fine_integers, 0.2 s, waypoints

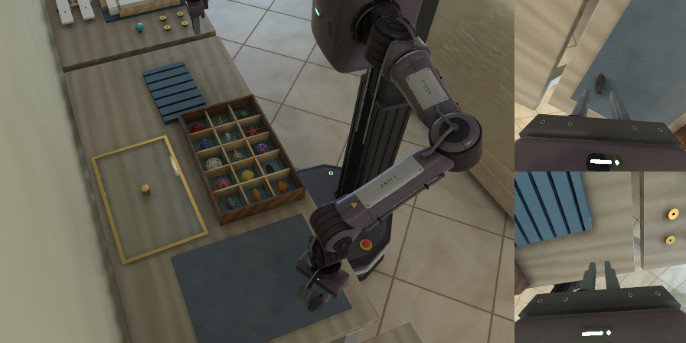R 410 -422 133, 0 0 -100, 0 -100 0, 16. L 338 577 72, 0 0 -100, 56 -83 0, 36. Base. Camera 631 1038 1198, -18 -59 -79, -96 28 0
40981,-42198,13273,-31404,24,-22,1600,33791,57662,7235,30033,9169,44,3626,0,0,0

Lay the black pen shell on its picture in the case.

40968,-42178,13285,-31396,22,-34,1600,33820,57520,7246,30031,9169,49,3626,-7,-5,-2
